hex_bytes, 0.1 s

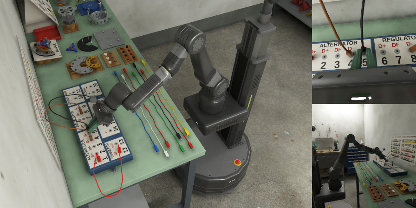R -306 1074 838, -65 70 -29, -41 0 91, 11. Base. Camera 1146, -1 74 67, 100 1 0

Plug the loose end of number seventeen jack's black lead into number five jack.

7E1803820800800800FFF800800800
